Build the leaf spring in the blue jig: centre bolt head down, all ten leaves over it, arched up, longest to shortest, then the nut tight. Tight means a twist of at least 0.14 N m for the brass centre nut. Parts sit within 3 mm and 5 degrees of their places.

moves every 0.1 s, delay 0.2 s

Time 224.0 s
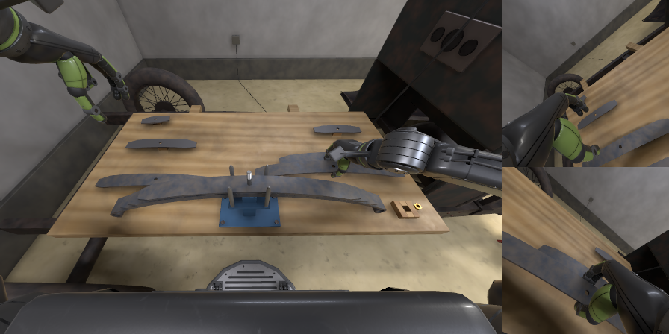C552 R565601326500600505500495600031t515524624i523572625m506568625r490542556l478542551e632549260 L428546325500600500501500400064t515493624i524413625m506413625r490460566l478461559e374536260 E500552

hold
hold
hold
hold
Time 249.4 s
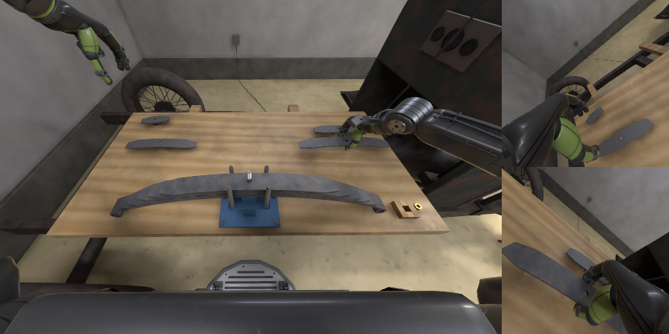C552 R589605359499600505497495600033t516521624i524570626m507569625r489543556l478542551e629552266 L416546360500600500501500400064t515493624i524414625m506414625r490460566l478461560e383531275 E500552

Lt500514500i494485499m499536472
Lt500516498i493485497m500535460
Lm502519462
hold
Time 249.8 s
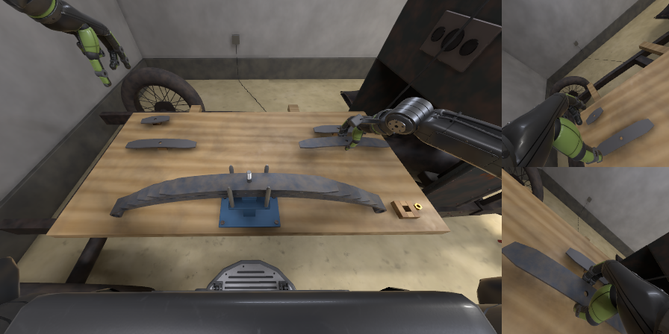C552 R589605359499600505497495600033t516521624i524570626m507569625r489543556l478542551e629552267 L416546360500600500501500400068t515509624i517397624m506454590r490460566l478461560e383531275 E500552

Li499499500m500501491
Lm500501497
hold
Lm500500499
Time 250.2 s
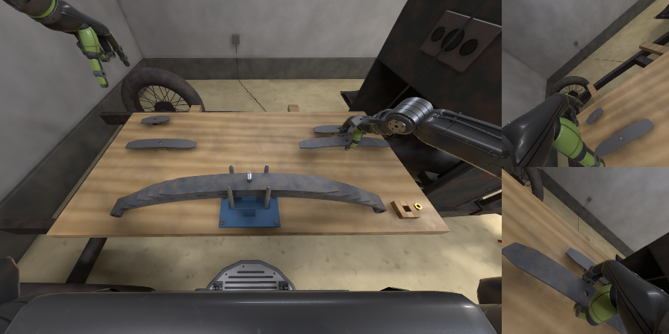C552 R589605359499600505497495600033t516521624i524570626m507569625r489543556l478542551e629552266 L416546360500600500501500400071t515512623i515394624m506456575r490460566l478461560e383531275 E500552

R499493499 L499503499t500485501i499511502
R496487498 L499512499t500484500
R489481496 L500525499t500486497i500513500
R480478492 L500537499t500490491i500511493
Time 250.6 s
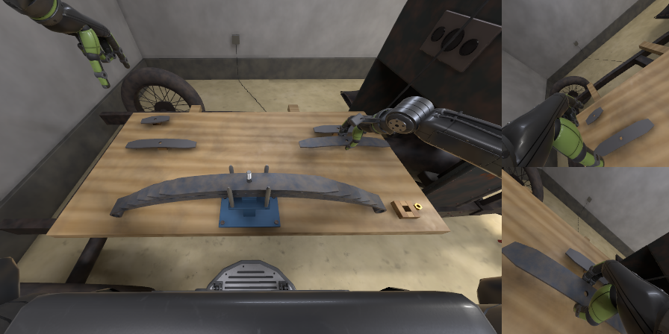C552 R588603359499600505497495600033t516521624i524570626m507569625r489543556l478542551e629552267 L416549360500600500501500400055t515500624i515404626m506457574r490460566l478461560e382532274 E500552

R471476489500501499500 L499544498t500495494i500511489
R462476486 L499548498t500497495i500504492e492516492
R456476484 L499550499500501500500t500496492i500503492e493514492
R455476483499500500500 L500549499t500497497i500501500
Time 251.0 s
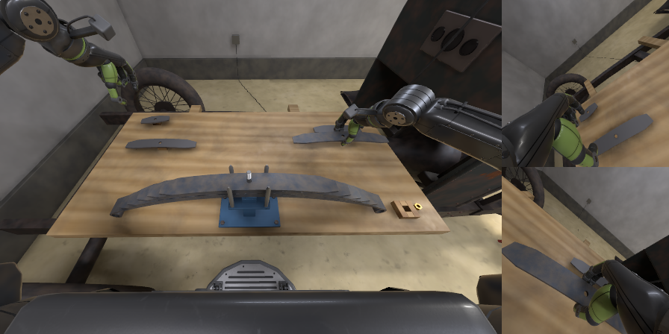C552 R576594355500600505498495600033t516521624i524570626m507569625r489543556l478542551e627549270 L417568360500600500501500400039t515491617i515417616m506456574r490460566l478461560e379539271 E500552

R455476483 L501547499t500495498i501505500m500500498r500500498l501499498
R455477483499501500500e483487525 L500545499501500500500t500499499i500501500m501500500r499500500l501500500
R455477484e479484527 L499543499t500496498i500504498m500500499r500500499l500500499
R455476483e475484528 L500542498t500494498i500505498m500500497r500500497l500500498
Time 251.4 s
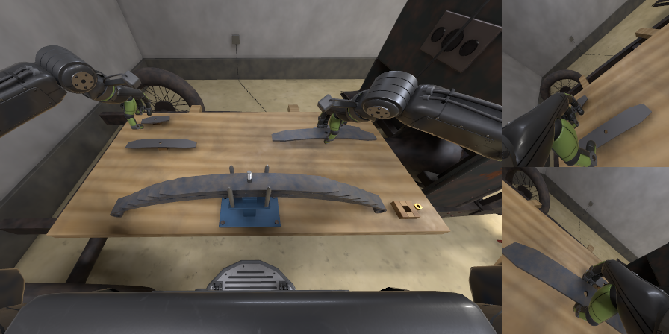C552 R556585348500600505499495600033t516521624i524570626m507569625r489543556l478542551e621545279 L417589360500600500500500400032t515486612i515421615m506456573r490460565l479461559e377546269 E500552

R456476483499500499500e472482528 L500535498t500494499i501506498
R456476483e470481527 L500526499m500500497r500500497l501499497
R455477483e466480526 L500516499t500506500i500494500m500500503r500500503l500500503
R455477483500501500500e462480525 Lt500504500i499496500r500500503l500500503
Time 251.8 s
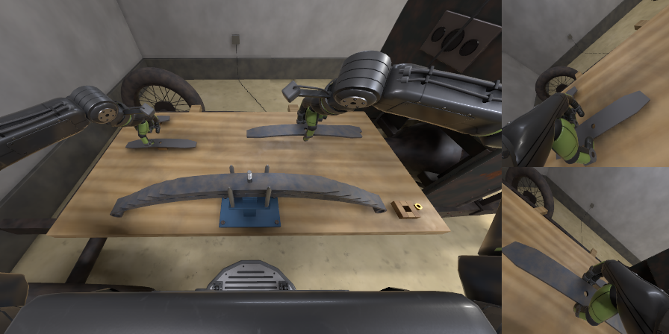C552 R534574340501600504499496600033t516521624i524570626m507569625r489543556l478542551e609537291 L417606360500600500500500400023t515480610i516426612m506456570r490460562l479460556e377550269 E500552

R457477482e461480521 Lt500506499i499495499r500500502l500500502
R460479478499500500500e462481517 L501498499i500498498r500500501l500500501
R466481474e465481512
R471484470500501500500e469481508
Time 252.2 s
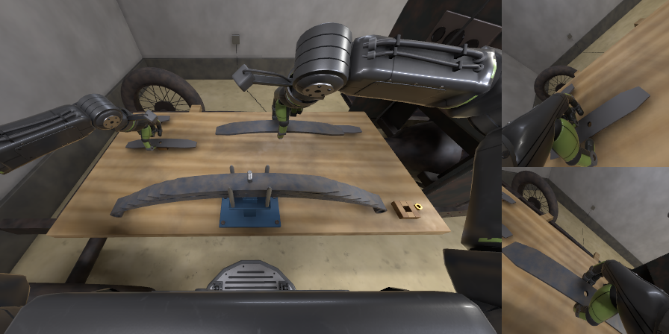C552 R515566331501600504500496600033t516521624i524570625m507569625r489543556l478542551e593529301 L417607360501600500500500400033t515486610i515420611m506456574r490460565l478461559e377551269 E500552

R478488466e474479503
R485491464e481474496
R491494464e485477495
R496496466499500500500e489477492
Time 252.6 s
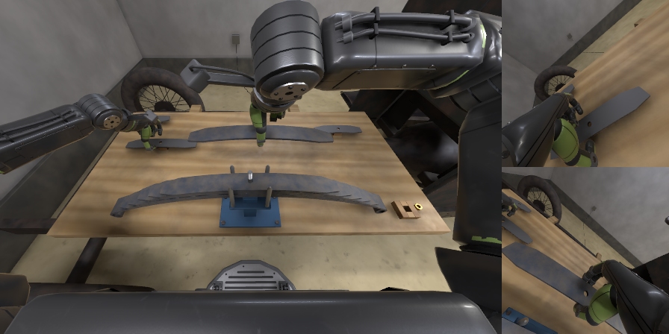C552 R506562318501600504501496600033t516521624i524570626m507569625r489543556l478542551e582519302 L417607360501600500500500400033t515487610i515420610m506456574r490460566l478461560e378551269 E500552

R498497471e492478490
R500498478e494486493
R501498486e496494498
R502498494e498498499
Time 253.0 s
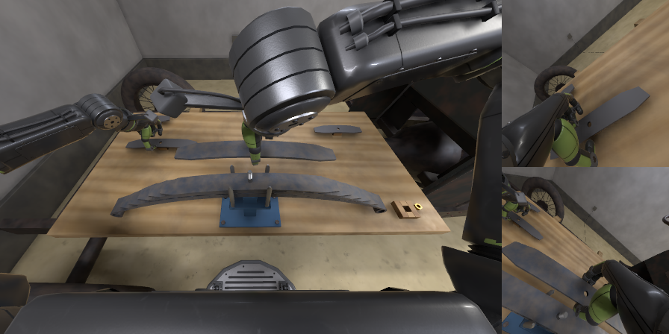C552 R505562306501600504500496600033t516521624i524570625m507569625r489543556l478542551e578511299 L417607360500600500500500400034t515487610i515420610m506456574r490460566l478461560e378551270 E500552

Re500499499
hold
hold
hold
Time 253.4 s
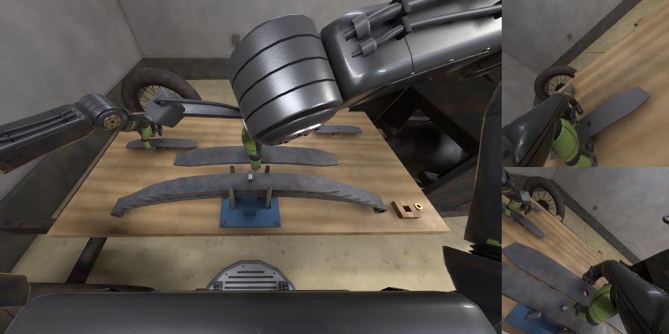C552 R505562305501600503500497600033t516521624i524570626m507569625r489543556l478542551e578510299 L417607360500600500500500400034t515487610i515420610m506456574r490460566l478461560e377551270 E500552

R501497498
R502498498 L502498499
hold
hold
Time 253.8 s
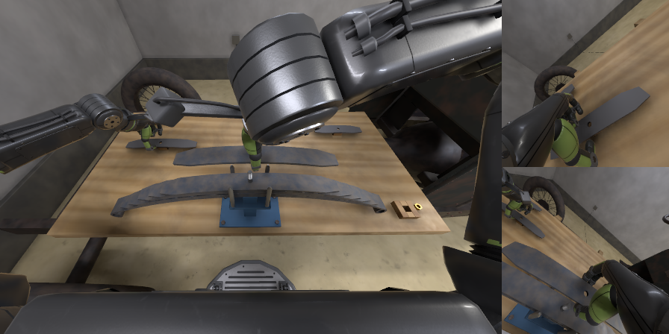C552 R505562305501600503500497600033t516521624i524570626m507569625r489543556l478542551e578510299 L417607360500600500500500400034t515487610i515420610m506456574r490460566l478461560e378551270 E500552

hold
R499498495
R497498491
R495499488
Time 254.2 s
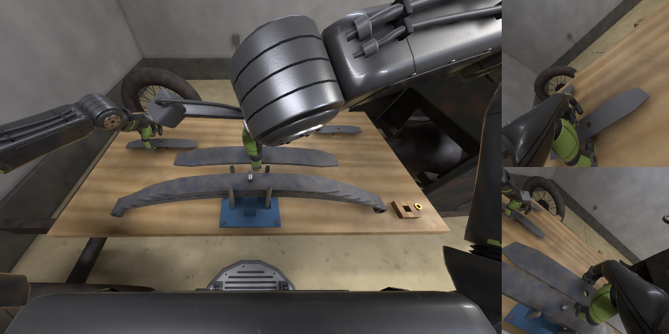C552 R504563303501600503500497600033t516521624i524570625m507569625r489543556l478542551e577510299 L417607360500600500500500400034t515487610i515420610m506456574r490460566l478461560e377551270 E500552

R494500487500499499500
R495501489
R497502492
R499503495
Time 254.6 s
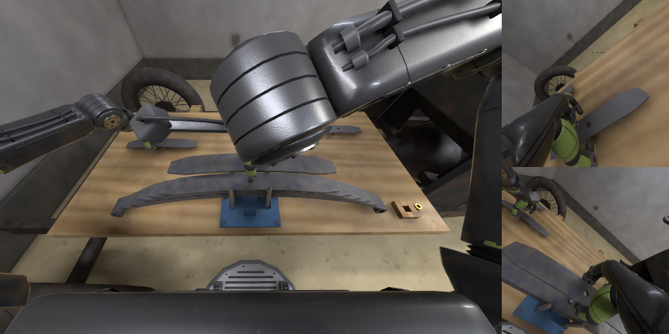C552 R502564299502600503499497600033t516521624i524570626m507569625r489543556l478542551e573508299 L417607360501600500500500400034t515487610i515420610m506456574r490460566l478461560e378551270 E500552

R500503497
R501503499
R501503499
R501502499
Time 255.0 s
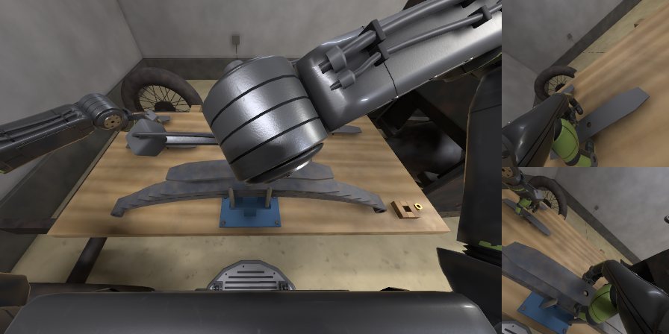C552 R501566298502600503500497600033t516521624i524570625m507569625r489543556l478542551e571509300 L418607360500600500500500400034t515487610i515420610m506456574r490460566l478461560e378551270 E500552

R501502499t501512498m499495498
R501502499
R501501499
R501501499
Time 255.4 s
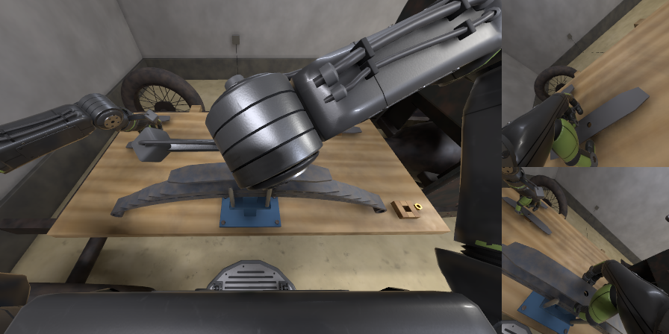C552 R501568298502600503500497600033t516522624i524570626m506569625r489543556l478542551e570510300 L418607360500600500500500400034t515487610i515420610m506456574r490460566l478461560e378551270 E500552

R502501499
R502500499
R501498499
hold
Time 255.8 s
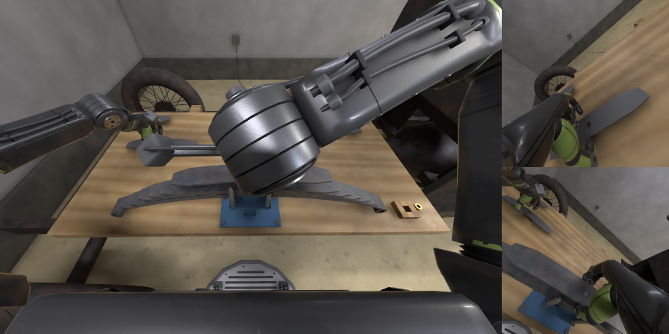C552 R502570298502600503499497600033t516522624i524570626m506569625r489543556l478542551e570511301 L418607360500600500500500400034t515487610i515420610m506456574r490460566l478461560e378551270 E500552

hold
R501499499500500502500
R501501499
R502503498500500502500
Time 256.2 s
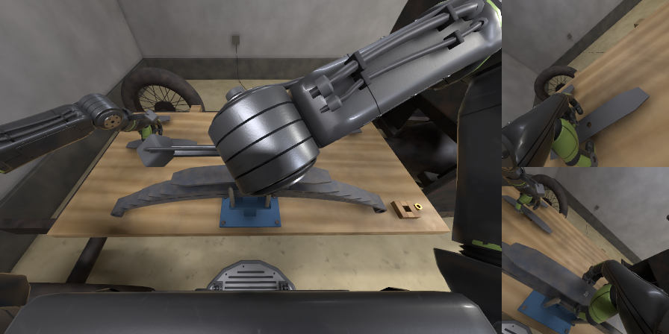C552 R501570298501600503499497600033t516522624i524570626m506568625r489543556l478542551e571511301 L418607360501600500500500400034t515487610i515420610m506456574r490460566l478461560e378551270 E500552

R501503498
R501501499501500501500
hold
hold
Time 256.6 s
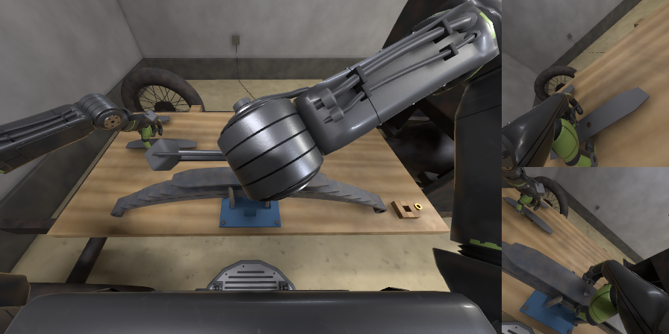C552 R501572298499600504500496600033t516522624i524570625m506568625r489543556l478542551e571512301 L417607360500600500500500400034t515487610i515420610m506456574r490460566l478461560e378551270 E500552

hold
L501502501
L501505502
Rt500512498i498493499 L501507502
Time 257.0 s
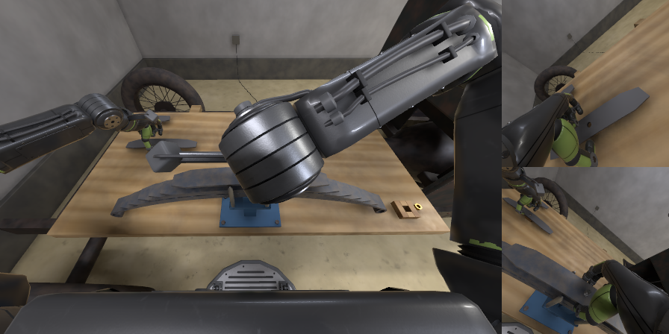C552 R501572298499600504500496600033t516522624i524570626m506568625r489543556l478542551e571512302 L417608361500600500500500400034t515487610i515420610m506456574r490460566l478461560e378551270 E500552

L501508502
L501508501
L501507499
L501504499
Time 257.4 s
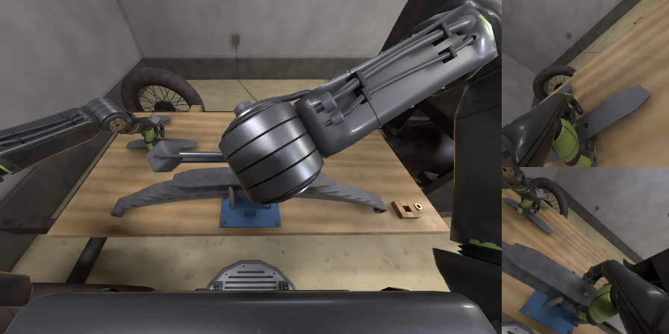C552 R501572298499600504500496600033t515522624i523571626m506568625r489543556l478542551e571512301 L418612362501600500500500400034t515487610i515420610m506456574r490460566l478461560e378553271 E500552

L501502499
hold
hold
hold
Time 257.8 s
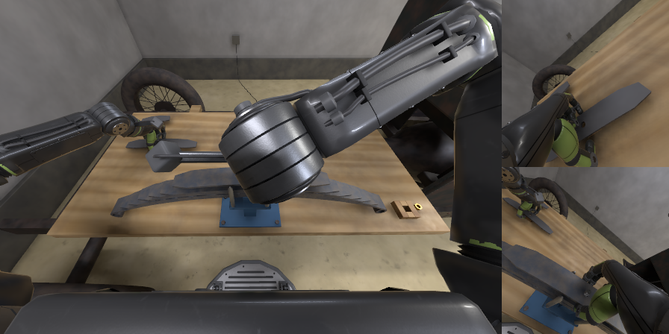C552 R502572298499600504500496600033t515522624i523571626m506569625r489543556l478542551e571512301 L418614362501600500500500400034t515487610i515420610m506456574r490460566l478461560e379553271 E500552

R501500499t500506499i500496499m500498499 Lt501495497i501505497
R501501499t501500500i500500501m500499500
R501500499t500498500i500502500m500502500 Lt501495497
R501499499t500497500i500504500m500505500 Lt501496499i500501500
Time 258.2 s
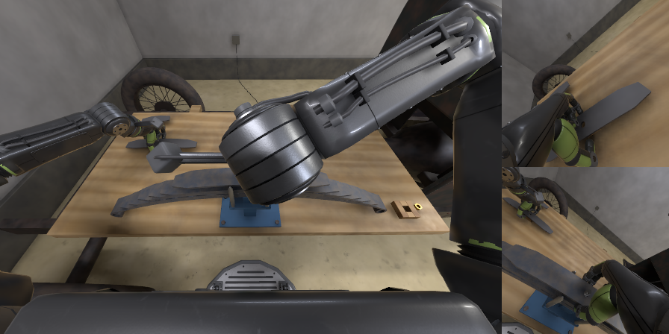C552 R501573298499600504500496600035t515520625i523571626m506569625r489543556l478542551e571513302 L418614362501600500500500400028t516483607i516423608m506456574r490460566l478461560e379553271 E500552

R501501499t500492500i500511499m500513500r500499502l500499501 Lt501495500
R501502499t500486499i500515499m500520499r501496504l501498505 Lt500498500i500504499
R501502499i500511499m500515499r500499505l500499503 Lt500491498i502511496m500500498r500499498l501500498
R501502499t500495500i500504500m500506500r500499503l501498505 Lt501484495i503518493m500500497r500500497
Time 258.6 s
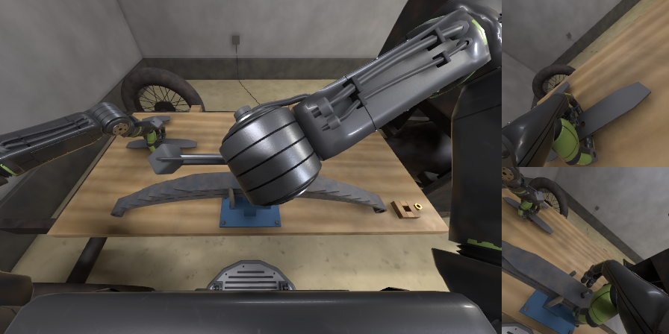C552 R501573299499600504500496600056t515511625i523582626m506582625r490542558l478541553e571513302 L418614362501600500500500400025t517480607i516424608m506456574r490460566l478461560e379553271 E500552

Rt500501500m500499501r500501504l501499504 Lt501482494i503519492m500500497l501500497
R502498498 Lt501481494i503519493m500500497r500500497
R501490499499500500500i501500500r500501503 Lm500500497r500500497l501500497
R502480500498500500500r500500502l500500501 Lm500500497r500500497
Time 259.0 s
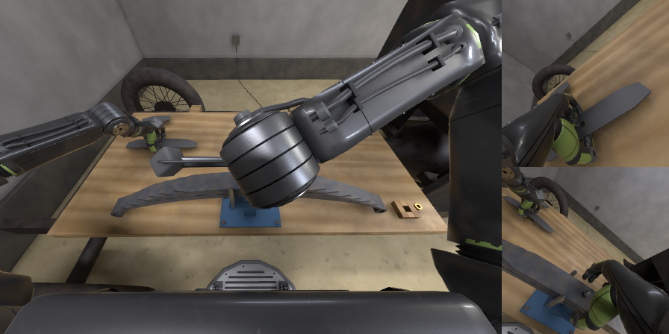C552 R501574298499600504500496600065t515507624i523586626m506587625r490541563l479539558e571513302 L418614362501600500500500400022t516479606i516426607m506456570r490460563l479461557e379553271 E500552

R507470505498500499500l500500501 L501497499m500500497r500500497l500500498
R515465511498499499500r500499501 L501495499m500500497r500499497l500500498
R527473519r500499501 L501492500
R537484527 L501489500m500500497r500499498l500499498
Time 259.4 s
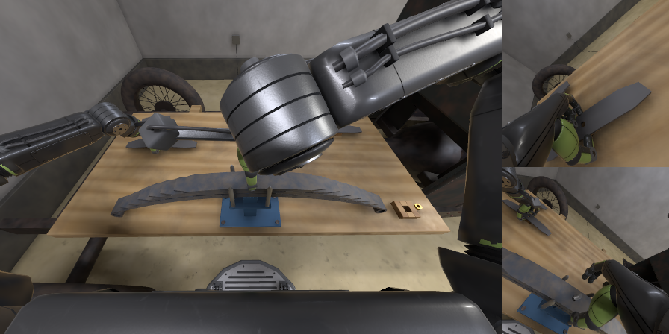C552 R505562301500600501499499600065t515507624i524587626m506587625r490541565l478539559e578510299 L418614362501600500500500400022t516479607i516426607m506456566r490460559l479461554e379553271 E500552

R541490530 L502487500
R542492530 L501486499
R542492531e540517481 L500488499t502481493m500499499r499499499l500499499
R541492531e535515480 L500490499
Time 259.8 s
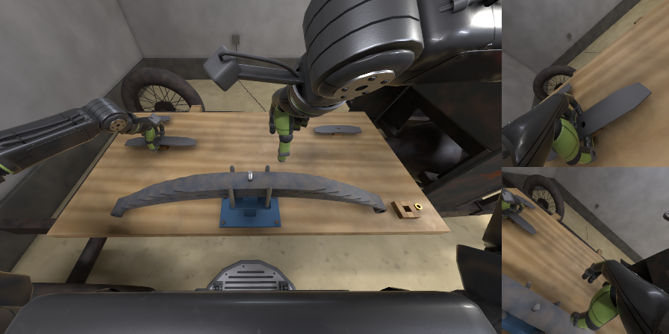C552 R522557314500600500499500600065t515507624i524587626m506587625r490540566l478539559e598518293 L418610362500600500500500400022t516479607i516426608m506456564r491459557l479460552e378552271 E500552

R542492531
R542493531 Lr500498499l500499499
R542492531 L501497499
R542492531
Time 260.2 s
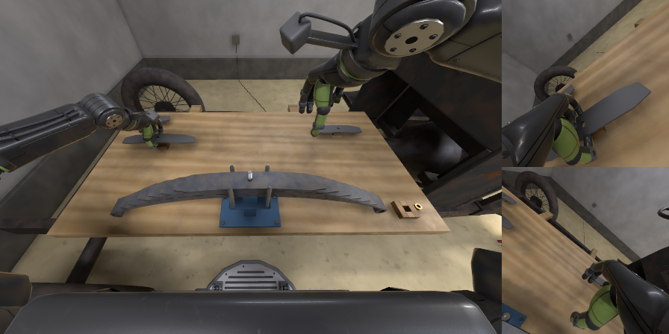C552 R542554330500600499499501600065t515507624i524587626m506587625r490540566l478539559e612525285 L417608362500600500500500400023t516478607i516426608m506455563r490457556l478458551e378552271 E500552

R542492531
R542492531
R542492530501500500500e508504491
R542492530
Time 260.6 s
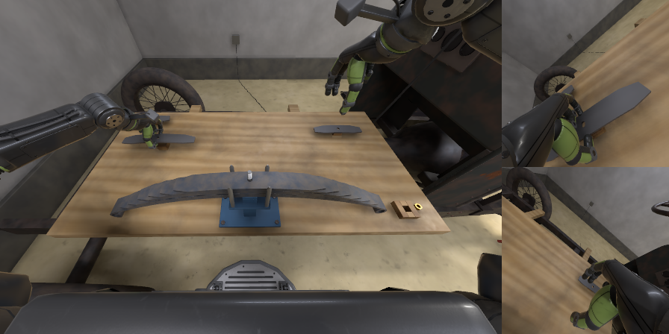C552 R558551342500600499499501600065t515507624i524587626m506587625r490540566l478539559e618530279 L417608362500600500500500400023t516478607i516426608m506455563r490457556l478458551e378552271 E500552

R542492531
R542493531
R540492530
R537492527
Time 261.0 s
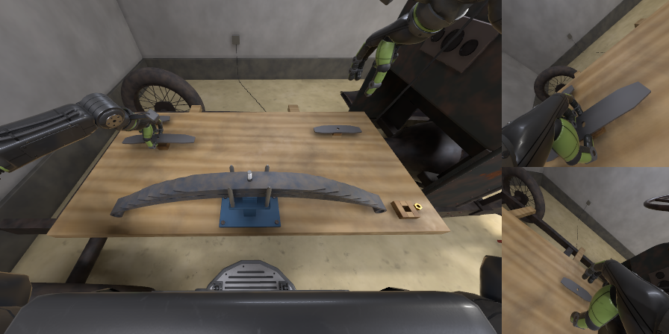C552 R577548356500600499498501600065t515507624i524587626m506587625r490540566l478539559e620532278 L417608362500600500500500400023t516478607i516426608m506455563r490457556l478458551e378552271 E500552

R528494521
R519495514
R510497506501501499500
hold
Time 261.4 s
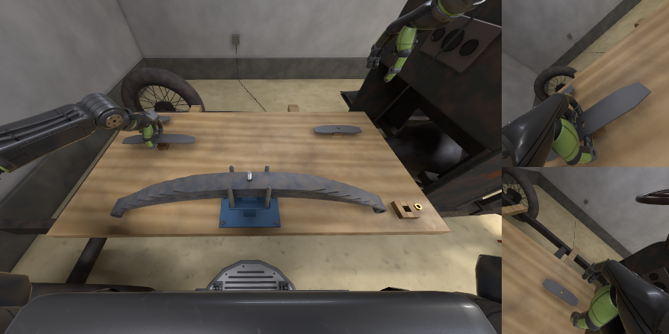C552 R590546367499600499499501600065t515507624i524587626m506587625r490540566l478539559e618532281 L417608362500600500500500400023t516478607i516426608m506455563r490457556l478458551e378552270 E500552

hold
R500498498501500500500
hold
R500499499i499501500m500499500
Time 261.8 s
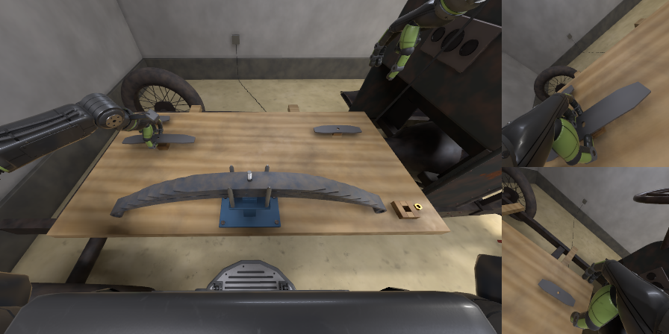C552 R590546367500600500499500600065t515507624i524587626m506587625r490540566l478539559e618532281 L417608362500600500500500400023t516478607i516426608m506455563r490457556l478458551e378552271 E500552

Rt500495501i498506501m500487496
Rt500489501i495513500m499466479
Rt500484499i494516498m500461461
Rt500486498i494512497m501473459
